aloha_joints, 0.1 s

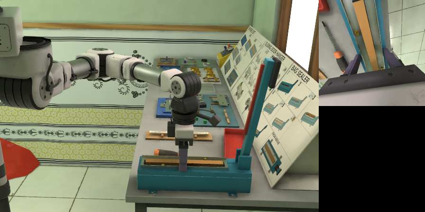R joints -60 85 91 125 94 92 -48, 635 -19 895, 0 0 -100, -30 -95 0, 68. Torso joints 659. Base. Camera 311 -921 1423, 25 90 -36, 96 -27 1
[-1.045, 1.491, 1.589, 2.179, 1.644, 1.599, -0.831, 0.62, 0.659, 0.000, 0.000, 0.000]

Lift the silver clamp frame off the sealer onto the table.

[-1.047, 1.488, 1.591, 2.176, 1.643, 1.596, -0.826, 0.55, 0.659, 0.000, 0.000, 0.000]
